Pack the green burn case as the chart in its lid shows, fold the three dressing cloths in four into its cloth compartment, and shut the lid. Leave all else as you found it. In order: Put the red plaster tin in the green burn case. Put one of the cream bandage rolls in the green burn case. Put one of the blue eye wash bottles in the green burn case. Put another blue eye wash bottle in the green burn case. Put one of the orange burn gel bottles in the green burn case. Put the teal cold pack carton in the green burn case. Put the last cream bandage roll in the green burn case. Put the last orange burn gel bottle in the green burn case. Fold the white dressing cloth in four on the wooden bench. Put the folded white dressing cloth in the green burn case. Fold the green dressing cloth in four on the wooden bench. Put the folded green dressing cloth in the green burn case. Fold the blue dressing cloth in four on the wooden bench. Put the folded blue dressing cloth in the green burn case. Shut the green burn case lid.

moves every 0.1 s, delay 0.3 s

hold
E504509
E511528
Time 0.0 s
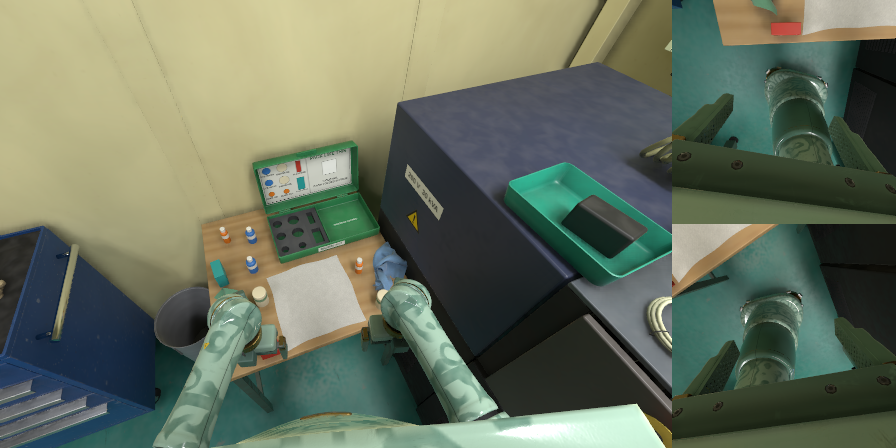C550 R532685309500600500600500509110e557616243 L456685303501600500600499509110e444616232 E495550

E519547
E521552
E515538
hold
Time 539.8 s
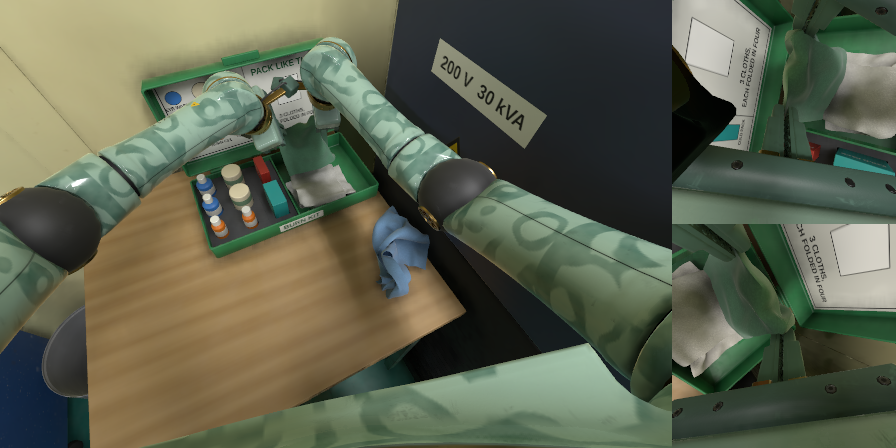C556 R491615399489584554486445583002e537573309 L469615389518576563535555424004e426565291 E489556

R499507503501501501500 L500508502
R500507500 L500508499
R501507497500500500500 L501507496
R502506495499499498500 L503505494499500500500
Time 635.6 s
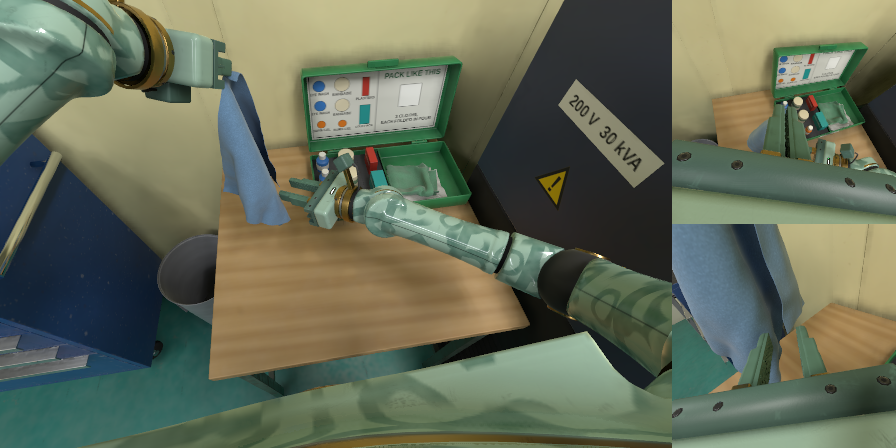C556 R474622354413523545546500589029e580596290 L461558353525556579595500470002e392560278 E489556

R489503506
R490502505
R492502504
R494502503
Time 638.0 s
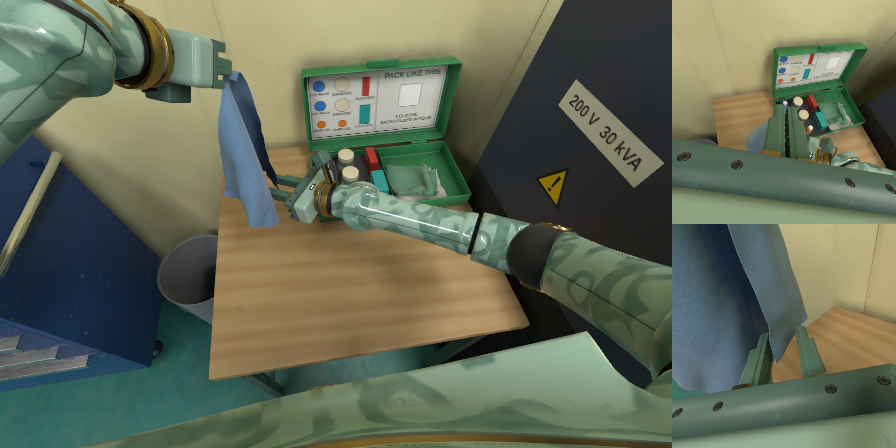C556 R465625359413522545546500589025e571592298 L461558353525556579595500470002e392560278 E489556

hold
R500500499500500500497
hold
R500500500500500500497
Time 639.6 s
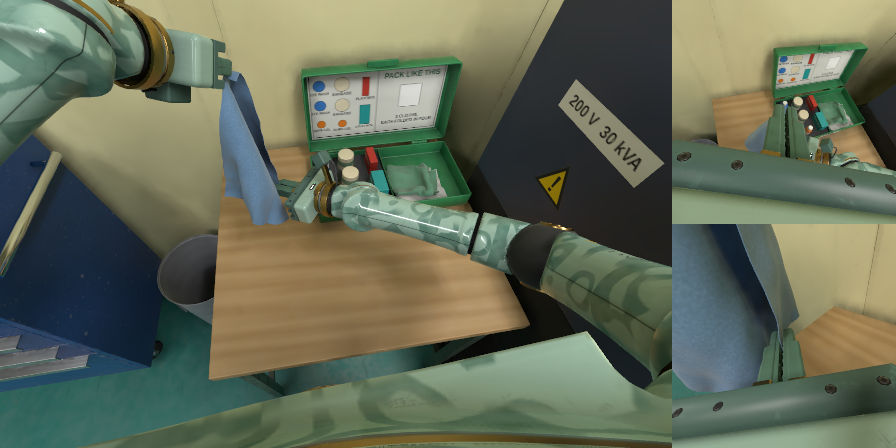C556 R465625359414522545546500589002e571592298 L461558353525556579595500470002e392560278 E489556

hold
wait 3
R502498498500500499500 L500500499500500501500
R503497497500500497500 L499501498500502502500
R505495494500499495500 L499503496499504504500
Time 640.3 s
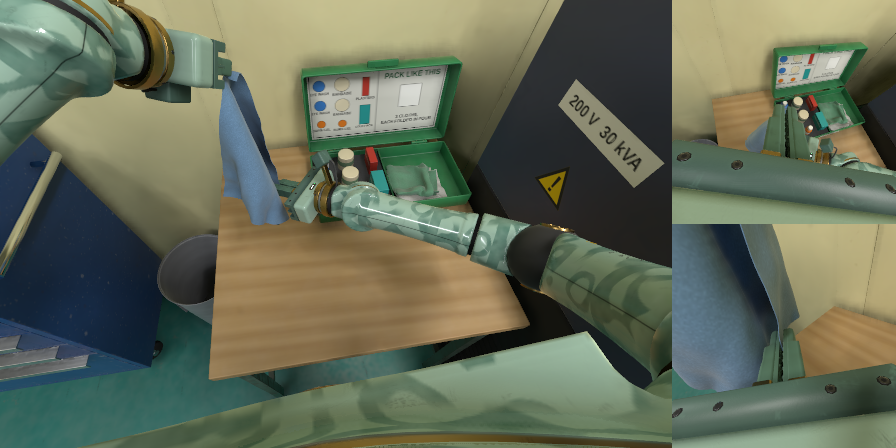C556 R465625359414522545546500589002e571592298 L461558353525556579595500470002e392560278 E489556

R510493494501499492500e502515481 L498504495498505506500
R514492494501499490500e505512482 L497505495498506507500
R516491493501499489500e507507488 L497506494498507508500
R516490492502499488500 L496507493497508509500
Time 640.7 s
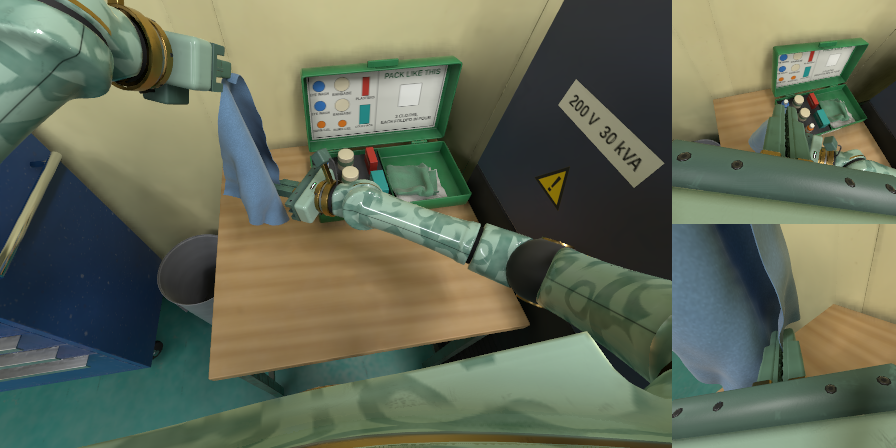C556 R466624358414526544545498589002e571596293 L461558352525557578594503467002e391560277 E489556

R516489492502499487500 L496507493497508510500
R515489492501498487500 L496507494497508509500
R516490491501498487500 L496506494497508509500
R516490491501498488500 L496506494497508509500
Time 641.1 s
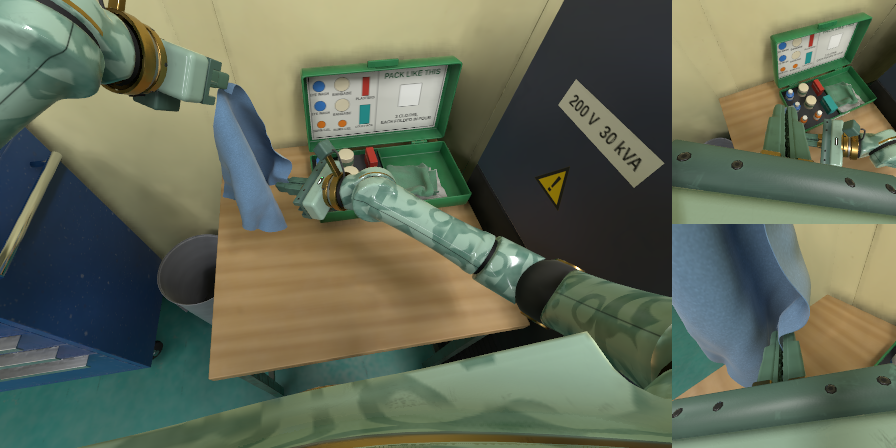C556 R472620355418538543543490590002e574600288 L460561350526562574590512458002e389558276 E489556

R516489491502498488500 L496507493498508510500
R515489490501498487500 L497507493498508509500
R515490490501498487500 L496507493497508509500
R514490491501498487500 L496507494497507509500
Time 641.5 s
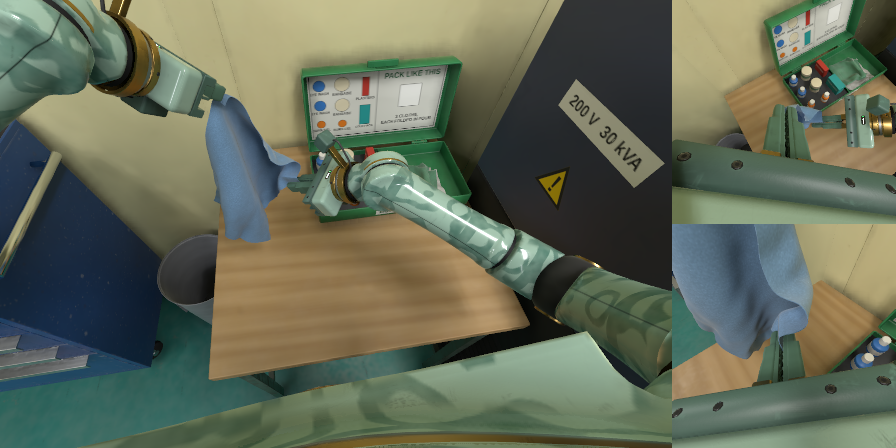C556 R479616351426552543538481590002e579597289 L458564348526569568582522447002e388555275 E489556

R515489492501498487500 L496507494497507509500
R515489492501498488500 L496508494498508509500
R514489493501498488500 L495510494498508509500
R513489495501497487500 L495512494497508510500
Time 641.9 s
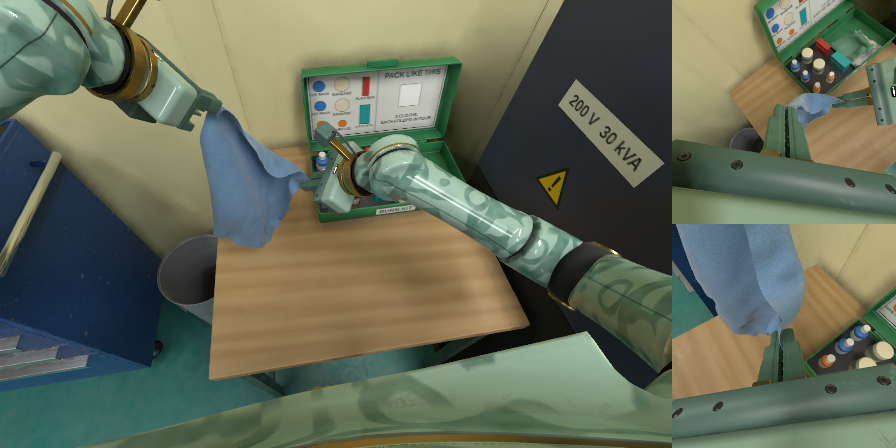C556 R485612348435563542532472591002e583593292 L456567345524574563572530437002e387554275 E489556

R513490496501497487500 L495513494497508510500
R513490497501498487500 L495513495497508509500
R513489497501498487500 L496514495497508509500
R513488498501498487500 L495514495498508509500
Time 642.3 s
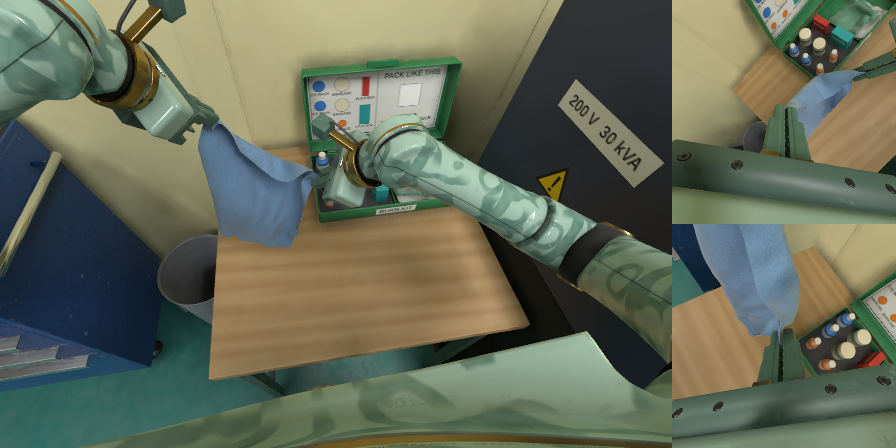C556 R492606345448574542523465591002e585587298 L454572343519580557558538427002e386553275 E489556

R513489498500498487500 L495514495498508509500
R513489498501498487500 L495514495498507509500
R513489497501498487500 L495514495497507509500
R513488498501499487500e495486512 L495514495497508510500
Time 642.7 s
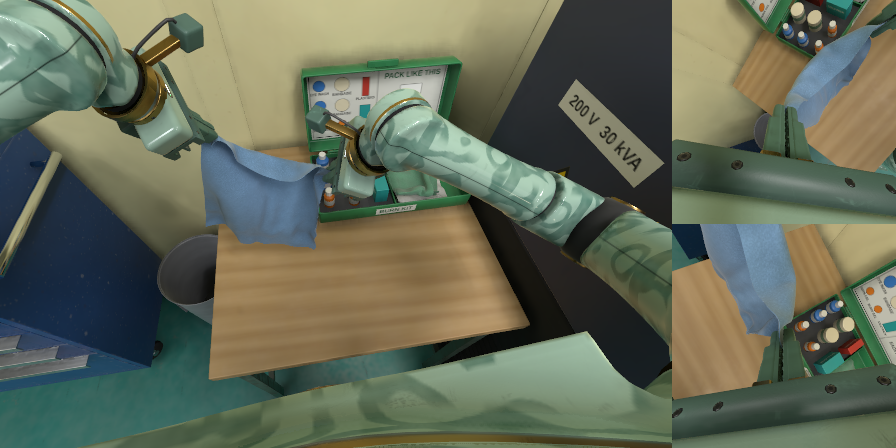C556 R497603344459581542515460591002e584582302 L452577341516584552545541421002e386554274 E489556

R513488498501499488500 L495513495497508510500
R513488498501498488500 L495514495498508509500
R513488498501498487500 L495513495498508509500
R512489498501499488500 L495512495498507508500
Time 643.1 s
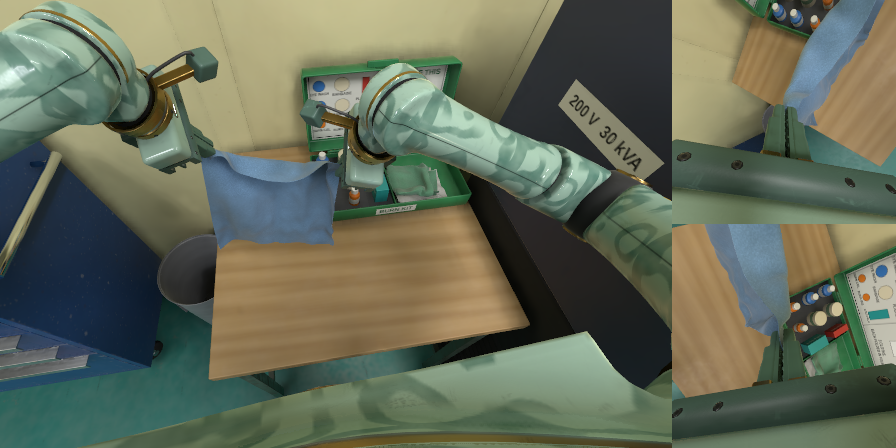C556 R502598344473587542505457590002e583576308 L450583339510587548531543415002e386554274 E489556

R510491498501499490500 L496510497498506507500
R507494499500499493500 L497507497498504505500
R505496499500499496500 L498504498499502503500
L499501499500501502500
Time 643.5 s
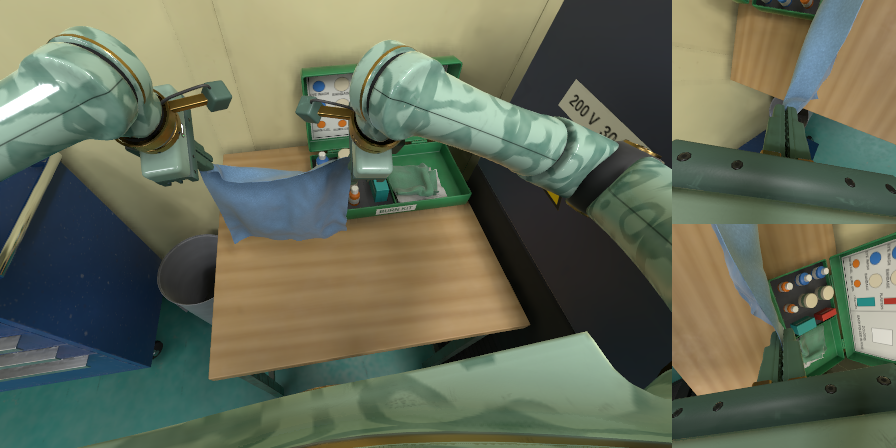C556 R508593343488589543496456590002e582568312 L448589337504589544515543411002e386555274 E489556

R501498499500500499500
hold
hold
hold
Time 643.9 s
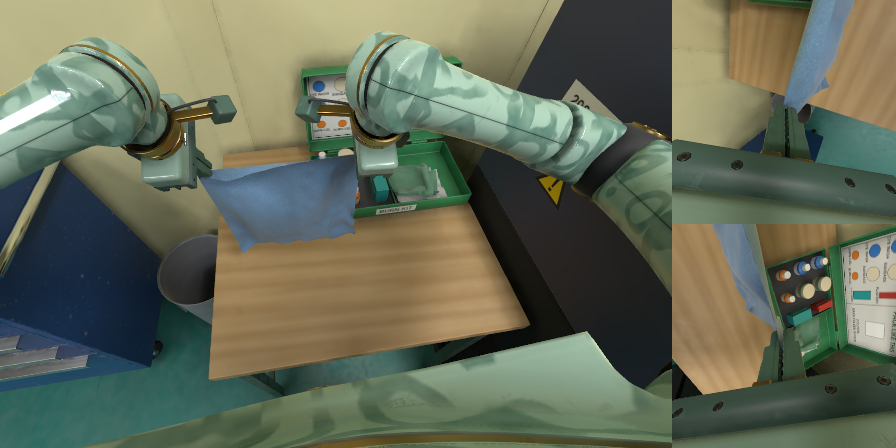C556 R510592343493590544491456589002e582564314 L447591336501590543509543410002e386555274 E489556

hold
hold
hold
hold
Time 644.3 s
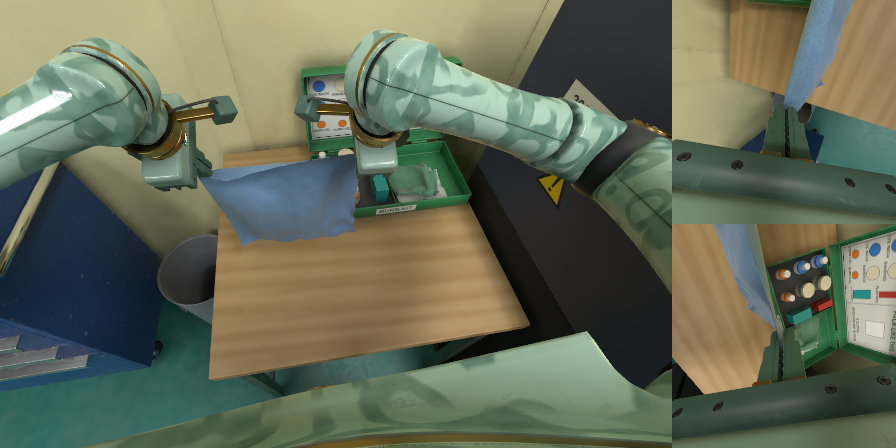C556 R510591343494590543491456590002e582564314 L447591337501590543509543410002e387555275 E489556

hold
hold
hold
hold
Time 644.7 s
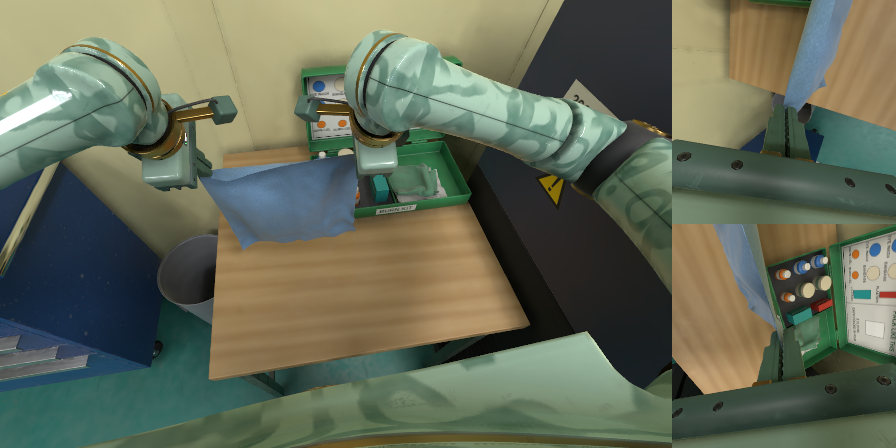C556 R510591343494590543491456590002e582564314 L447591337501590543509543410002e387555275 E489556

R500502501 L500501501
R500504501 L500503502499501500500
R500507503500501500500 L501507504
R500509504499501501500 L500510506499501500500
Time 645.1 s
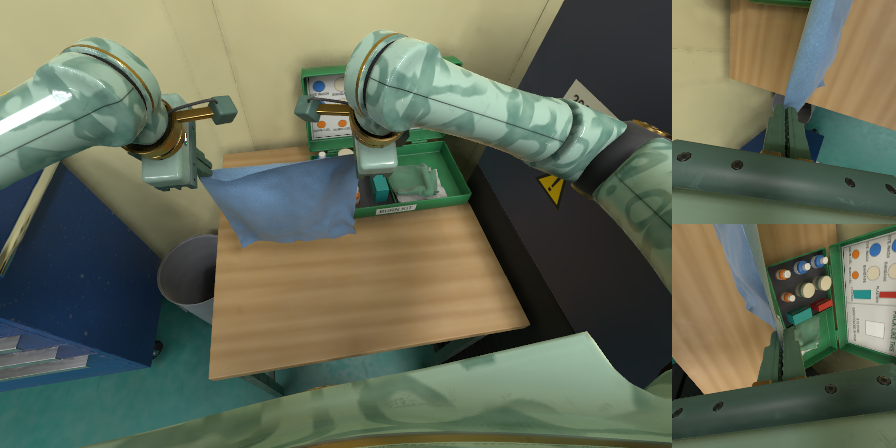C556 R510591343494590543491456590002e582564314 L447591337501590543509543410002e387555275 E489556

R501513505499501501500 L500512508499501500500
R501515506499502501500 L501514509499502499500
R501516506 L501514510499502500500
R500516506499501500500e498513494 L500514510498502500500
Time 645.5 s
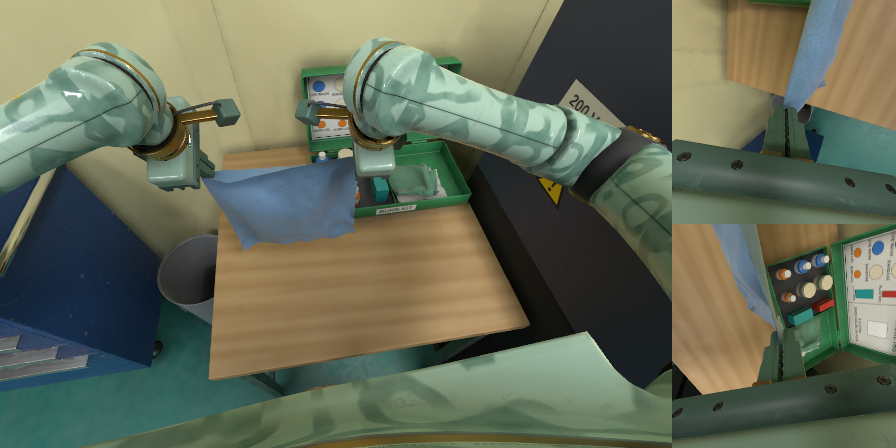C556 R510594344494590543492457590002e581566313 L447594338501591542508542409002e388557275 E489556

R500515505499501500500e498512494 L500514508
R500514503499502501500e499510495 L500514507499501500500
R501513501499501501500e500508495 L500513504499501500500
R501512499 L500512502
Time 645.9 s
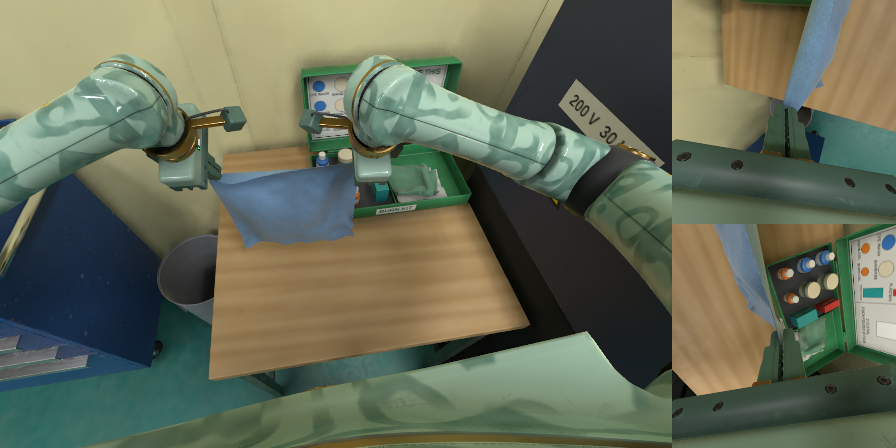C556 R510601347494591541494458591002e581571311 L447600343503592539506539408002e390560276 E489556

R500510497499500500500 L500511499499500500500
R500509495 L501511497
R500508493499500500500 L501509494499500500500
R501506491499500500500 L500507492
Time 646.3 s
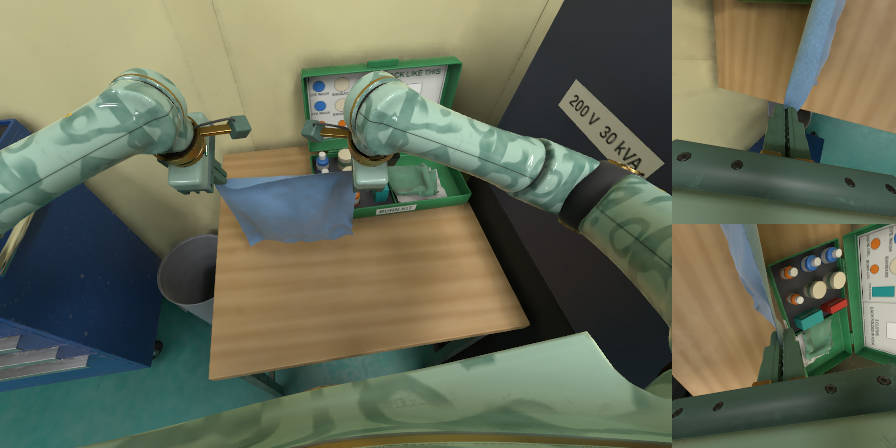C556 R510608347494591540496460591002e581575309 L447607345503593538504537407002e392564276 E489556

R501504489 L500505489
R501503488 L500504487499500500500
R501503487499500500500 L500503486
R501504486 L501503486
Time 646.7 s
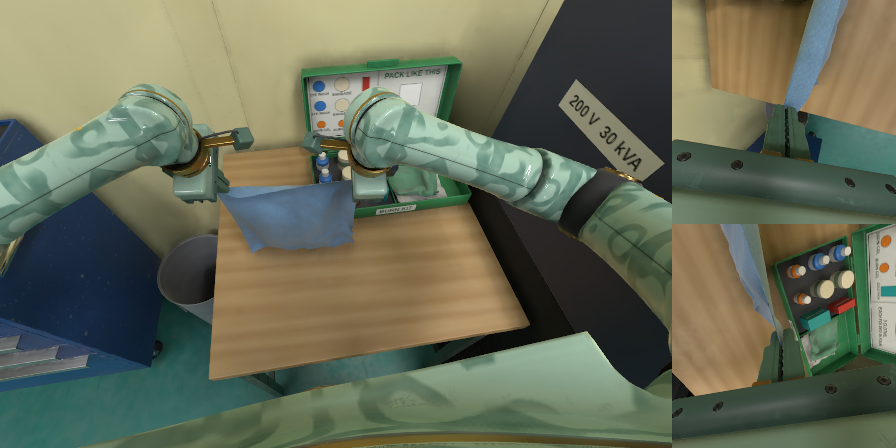C556 R510611345494592539496461592002e582576308 L447610343503593536505536407002e391565275 E489556

R500504486 L501504486499501500500
R500504487 L501504486
R500504487499500500500 L501504487
R501506487 L501506487
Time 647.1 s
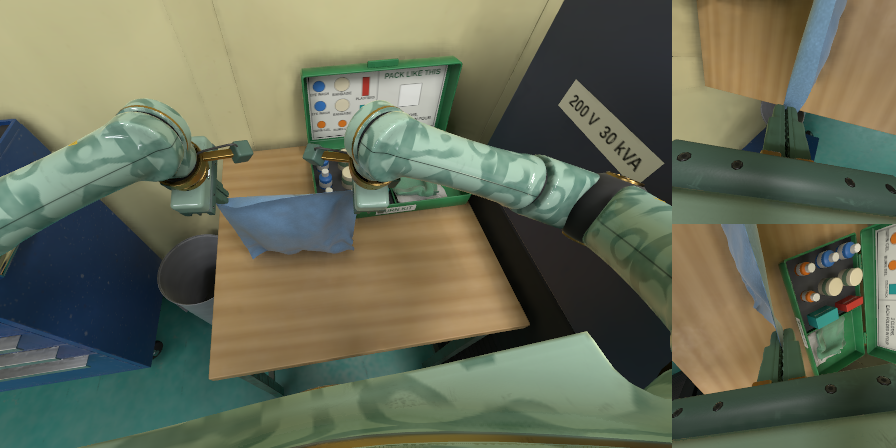C556 R511612340494592538496462592002e583577307 L448611337503593536505536407002e389566272 E489556

R501507487 L500508487
R501508487 L500509486499500500500
R501509487 L501509487
R501509487 L501509487
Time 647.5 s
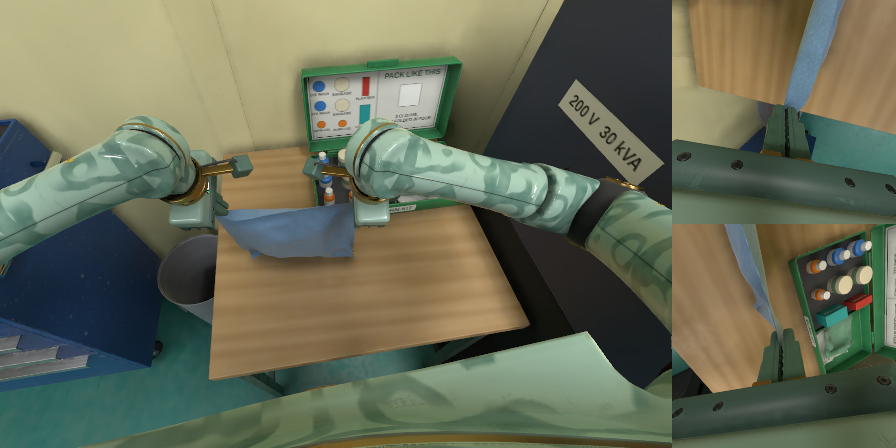C556 R511614334494593537496463593002e584579305 L448614332504594535504535406002e388567270 E489556

R501509487 L501509487
R500509487 L501509487
R500508489 L500508488
R500507490 L500507489
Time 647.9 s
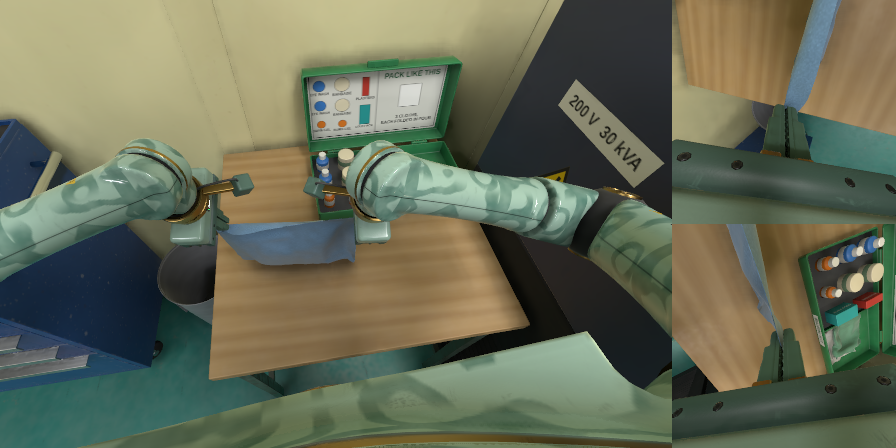C556 R511618329494593537496463593002e585581303 L448618327504594534504534406002e386569267 E489556

R501505493 L500505493
R501503495 L501504495
hold
L500500499
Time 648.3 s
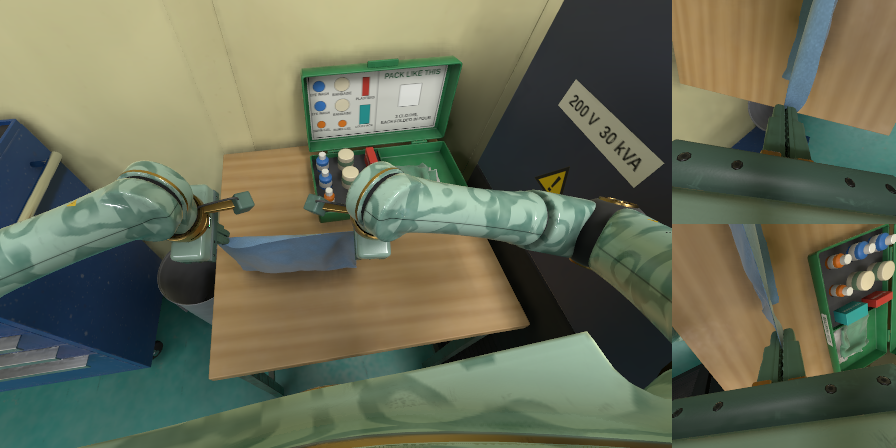C556 R511621324494593537496463593002e585583301 L448621322504594535504534406002e385571264 E489556

hold
hold
hold
hold
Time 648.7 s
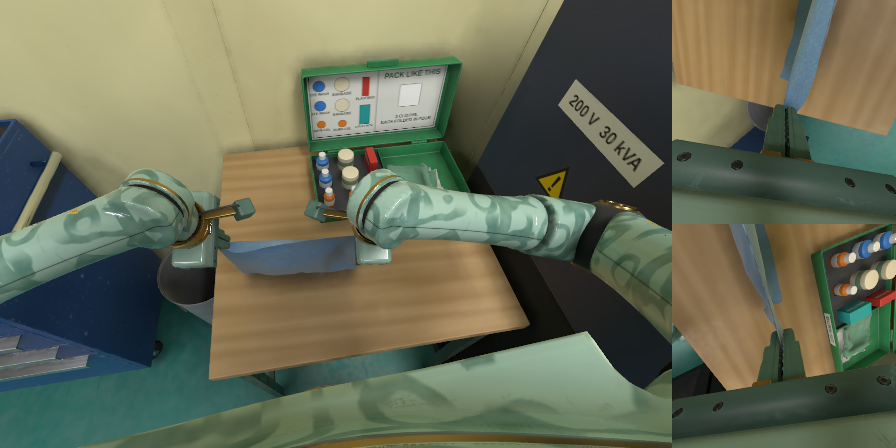C556 R511622323494593537496463593002e585584301 L448622320504594534504534406002e385571264 E489556

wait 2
R500501498 L500501499
R499503497500500499500 L500503497
R499505495499501499500 L499506495
R499507493498502498500 L499508494499501500500e499506494
R499509491498502498500 L499510493498502500500e499507494
R499510490497502498500 L499511493498502500500
R499511489497502498500 L498512492498501500500
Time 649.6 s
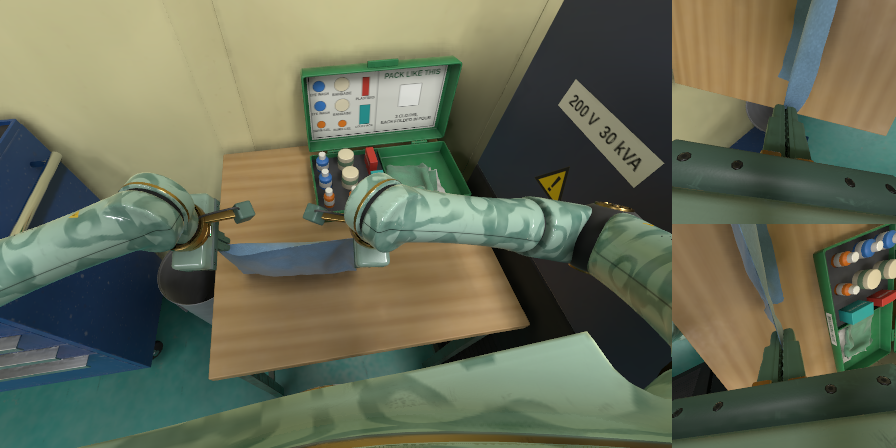C556 R511624322495593537496463593002e584584301 L448623320504594534504534406002e384572263 E489556

R499511490497502498500 L498512492498501500500
R499511489497502498500 L499512491498501500500
R498511489497502498500 L499511492499501500500
R499511489 L499510491499501500500
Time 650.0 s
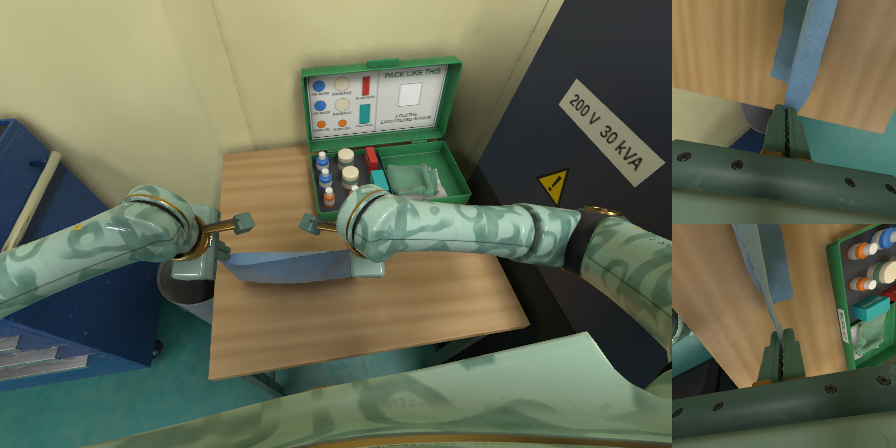C556 R511627318499594533498467594002e582586300 L448628317504595532502532405002e384574260 E489556

R500510490498501499500e497508493 L499510491499501500500
R500510490e498507492 L500510491498500500500
R500510491499500499500 L500509491
R500509491499500499500 L501509492499500500500
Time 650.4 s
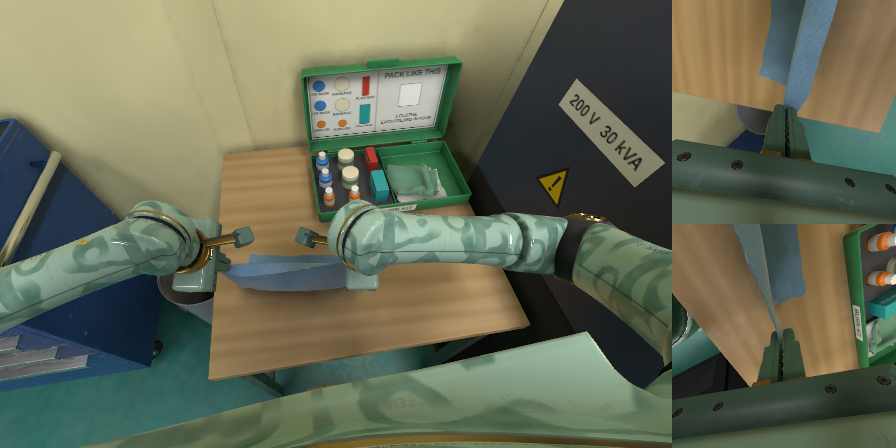C556 R510632314503596530500470596002e580588299 L447633313505595530501530405002e384576258 E489556

R500509491 L500509491
R500509491499500500500 L500509491499500500500
R500510491499500500500 L500509491498500500500
R500510491498500500500 L500509492
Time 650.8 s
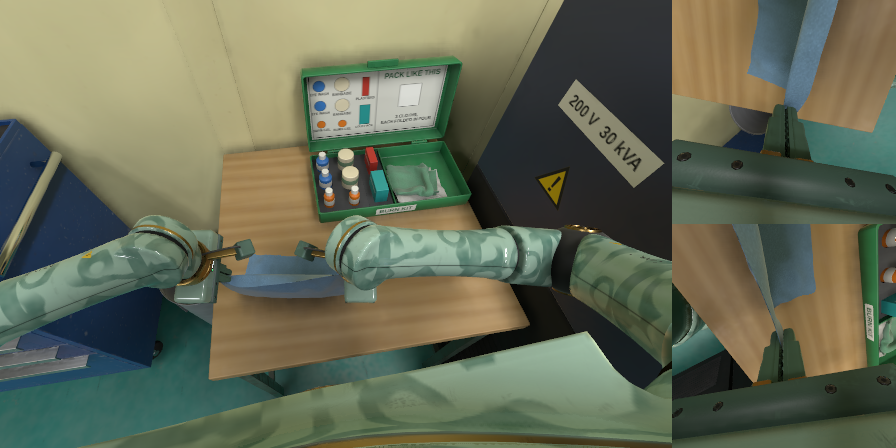C556 R510637310504596528500472596002e579591296 L447637310505596528500528404002e384577256 E489556

R500509491 L500509492499500500500
R500508492499500500500 L500508492499500500500
R500507493 L500507493
R500505495499500500500 L500505495
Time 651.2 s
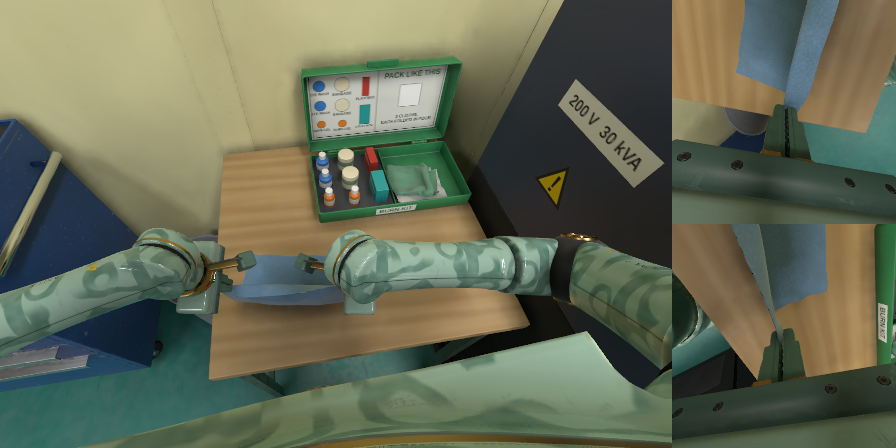C556 R510641306504597526500474597002e579593294 L447641306505596526500526403002e383579254 E489556

R500503496 L500503497
L500501498
hold
R500500500
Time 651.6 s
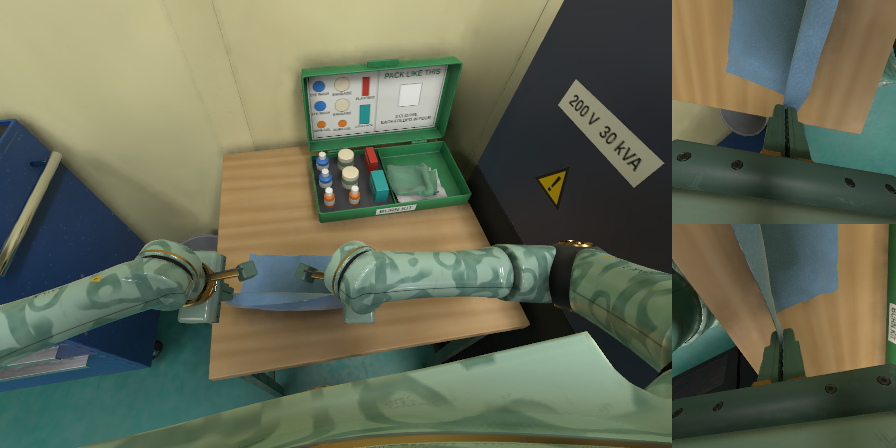C556 R510644304504597525500475597002e579594292 L447644304505597525500525403002e383580252 E489556

hold
L500499500499500500500
R500500501499501500500 L500500502
R500500503 L500500504499501500500
R500501506497501500500 L500501507498501500500
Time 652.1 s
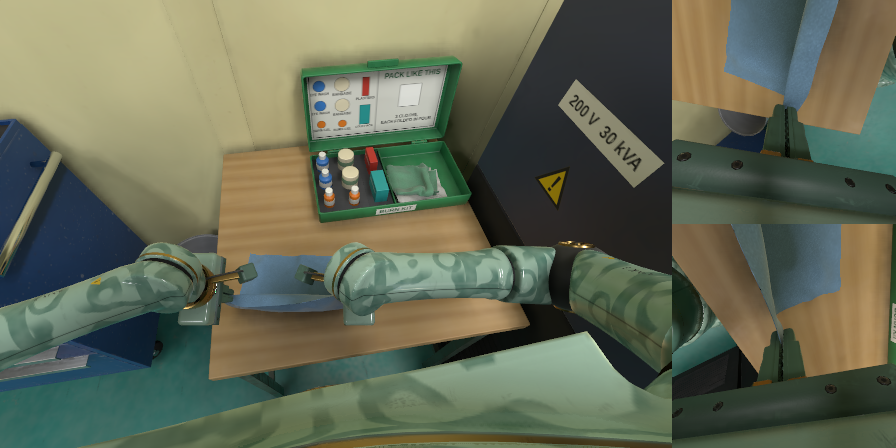C556 R510645303504597524499476597002e579595292 L447644303505597525500525403002e383580252 E489556

R500502509496501500500 L500501509497501500500
R501502511495501500500 L501501512496501500500
R501503512494502500500 L501501514495501500500
R500503513494502500500 L500501514495501500500
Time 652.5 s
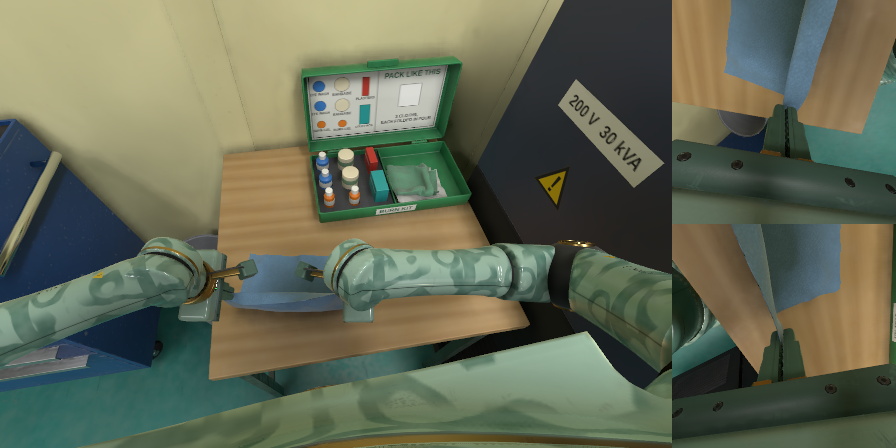C556 R510645305505598521501479598002e579594293 L447645305505597522499522403002e385580254 E489556

R500504513494501500500 L500501514495502500500
R500504512494501500500 L500502514495502500500
R500505512494501501500 L500503514495501500500
R500506511494500501500 L501504513494501500500
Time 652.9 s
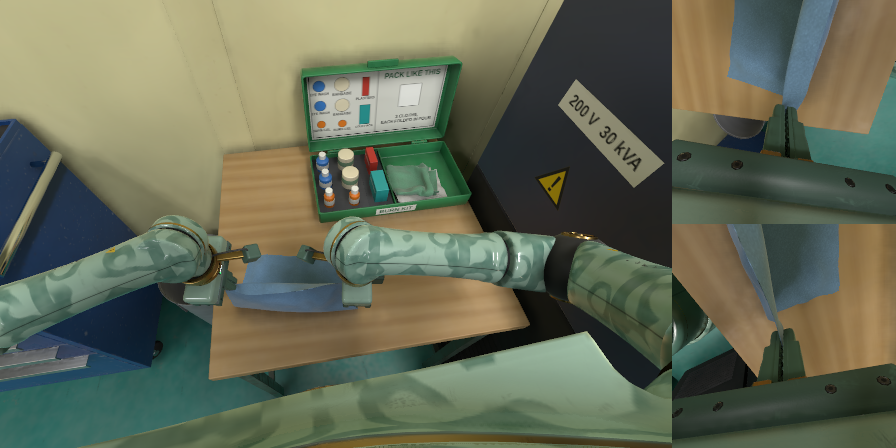C556 R510646310505599514503486599002e579593295 L447645310506598516498517401002e387579258 E489556

R500507511494500500500 L500506513494500500500
R500507511495500500500 L501507512494500500500
R501507511495500500500 L500508511494500501500
R501507510494500501500 L500507511494500501500
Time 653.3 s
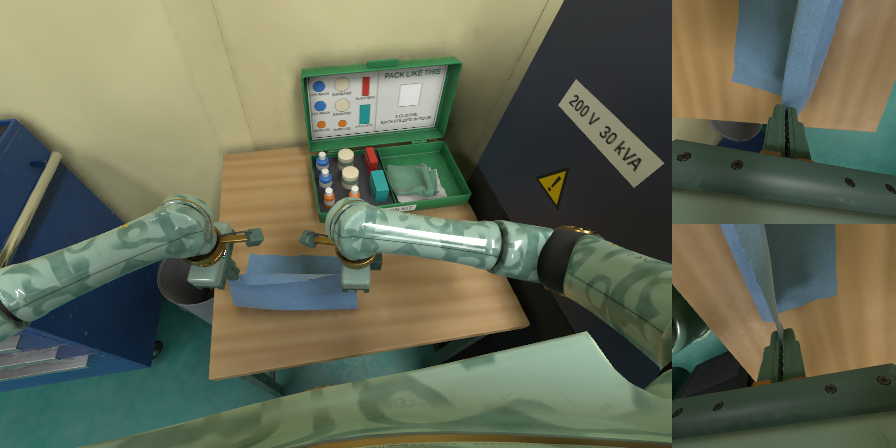C556 R510649315505600504504496600002e577591297 L448647317506600507496507400002e392579265 E489556

R500508510494500501500 L501507512495500500500
R500508509495500500500 L501508511495500500500
R500508508496500500500 L500509510495500500500
R501509508496500500500 L500509509495500501500
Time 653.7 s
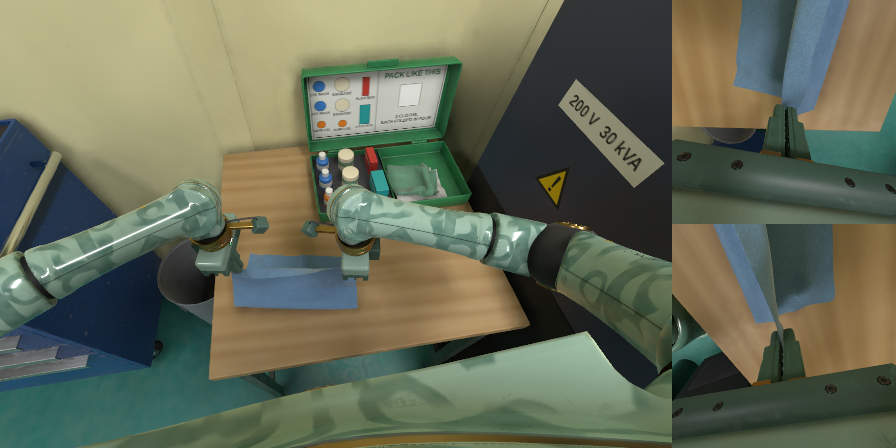C556 R510652319505600497504503600002e576591298 L447650321505600499496499400002e397579270 E489556

R501509507496500500500 L500509508496500501500
R500509507496500500500 L501510508496500500500
R500509507496500500500 L500510507496500500500
R500509506496500501500 L500509507496500500500
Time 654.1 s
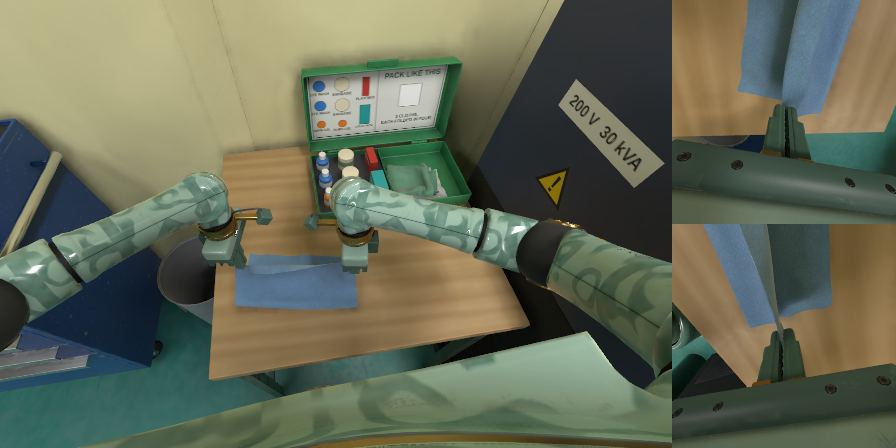C556 R511656323504599490504510599002e573591299 L448654326505599491496491400002e403580274 E489556

R500509505497500501500 L501509506497500500500
R501509505498500500500 L501510506498500501500
R500509504498500500500 L500510505498500501500
R500510504 L500510504498500500500
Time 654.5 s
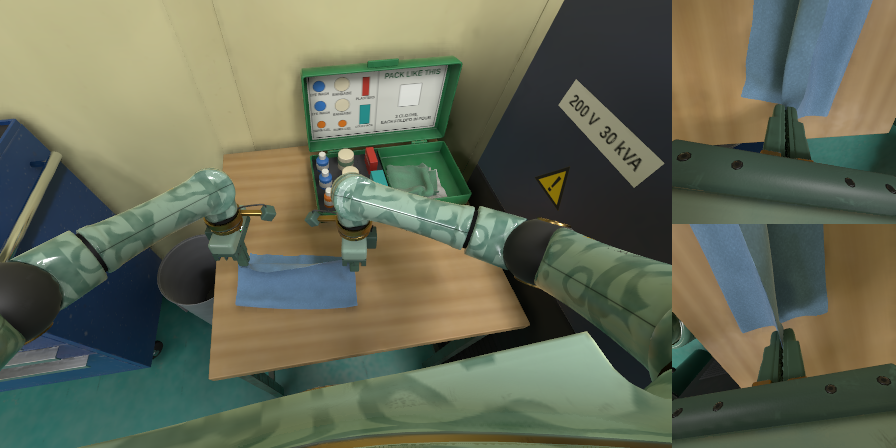C556 R510660326504599484504516599002e569591299 L448658329505599485496485401002e410581278 E489556

R500510503499500500500 L500510503
R500508503499500500500 L500509502499500500500
R500506502499500500500 L500507502
R500505502 L501505502499500500500
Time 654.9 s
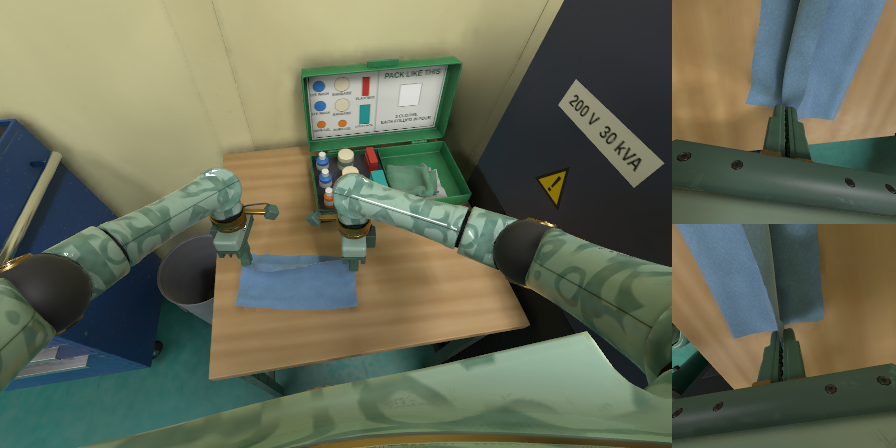C556 R511664328504598481504519598002e566592299 L448662331505598481496481402002e417581280 E489556

L500504501
R500501500
hold
hold
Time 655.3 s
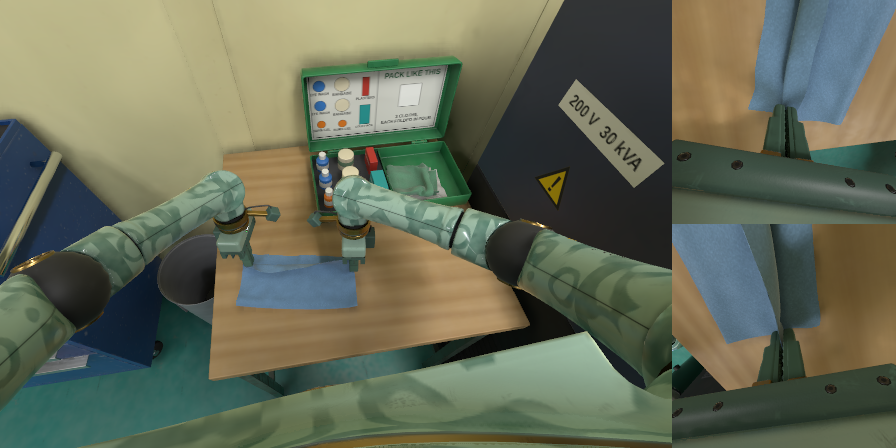C556 R511667329504598479504521598002e563592299 L448666332505598480496480402002e422582281 E489556

hold
R500500500500500500510 L500499500500500500510
R500500500500500500506 L500499500500500500506
R500499500500500500504 L500500501500500500505
R500499501 L500500501
